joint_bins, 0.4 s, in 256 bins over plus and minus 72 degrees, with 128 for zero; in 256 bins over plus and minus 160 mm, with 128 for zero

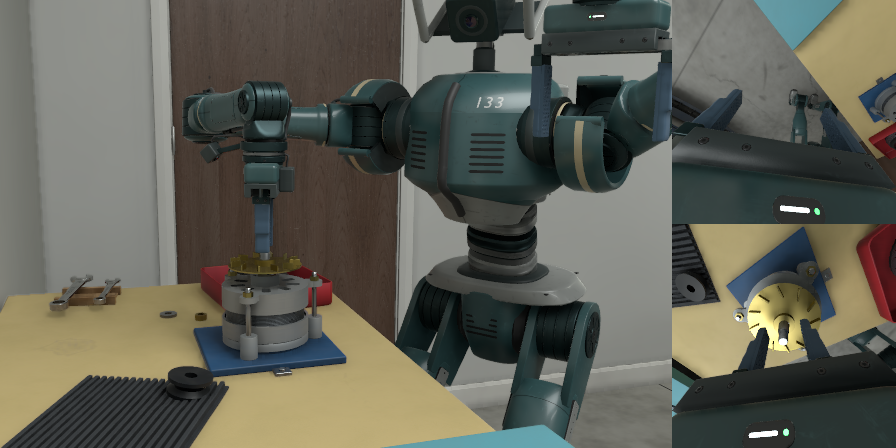R joints 93 43 -85 111 -86 96 120, 419 -155 170, 1 0 -100, -78 -62 -1, 44. L joints 141 52 -123 83 -62 104 -154, 455 352 356, 0 0 -100, 0 -100 0, 110. Torso joints 356. Base. Camera 1206 612 381, -77 -61 -17, -62 78 1

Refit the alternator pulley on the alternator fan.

139 121 135 114 138 140 126 103 128 128 128 128 128 128 128 255 128 128 128 128
